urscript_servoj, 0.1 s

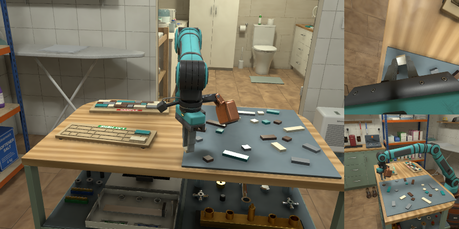R joints 16 33 63 0 84 -114, 941 -259 50, -1 0 -100, -99 -13 1, 24. Camera 1756 -536 492, -90 25 -37, 26 97 2
servoj([0.2870, 0.5809, 1.0931, 0.0000, 1.4676, -1.9913])
rq_move(200)

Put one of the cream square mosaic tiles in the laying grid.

servoj([0.3349, 0.5167, 1.1714, 0.0011, 1.4553, -1.9171])
rq_move(255)
